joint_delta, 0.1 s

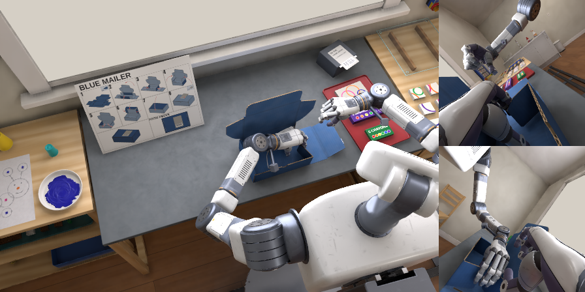R joints 35 46 -46 78 141 -74 -97, 490 -154 160, -6 72 -69, -6 69 72, 29, tips 16 17 107, 16 78 107, 6 44 74, -10 40 66, -21 39 60. L joints 26 17 -48 82 90 -47 -69, 473 -88 45, 4 -51 -86, -8 85 -51, 51, tips 15 12 123, 21 -54 126, 4 -54 125, -12 -55 122, -28 -49 110. Torso joints 753. Base. Camera -97 369 1349, 44 -11 -89, -24 -97 0

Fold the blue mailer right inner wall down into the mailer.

R511523513476505459499501t500500500i500500500m500500500l500500500 L490491510478527497457497t499498501i500500500m500499500r500500500l499500500 B500500500
